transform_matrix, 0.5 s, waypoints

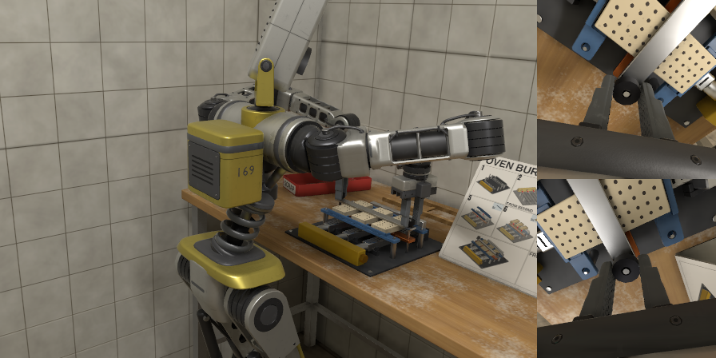R 387 -194 93, 0 0 -100, 98 -21 0, 26. L 388 63 92, 0 0 -100, -91 -42 0, 27. Base. Camera -728 -1010 602, 59 75 -29, 79 -61 3
right matrix: 0.205 0.979 0.001 0.387 0.979 -0.205 -0.005 -0.194 -0.004 0.002 -1.000 0.093; gripper: 0.026
left matrix: 0.421 -0.907 0.000 0.388 -0.907 -0.421 0.002 0.063 -0.002 -0.001 -1.000 0.092; gripper: 0.027
base: 0.000 0.000 0.000

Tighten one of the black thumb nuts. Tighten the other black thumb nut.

right matrix: 0.189 0.982 0.001 0.387 0.982 -0.189 -0.005 -0.194 -0.004 0.002 -1.000 0.093; gripper: 0.037
left matrix: 0.437 -0.900 0.001 0.388 -0.900 -0.437 0.002 0.063 -0.001 -0.001 -1.000 0.092; gripper: 0.042
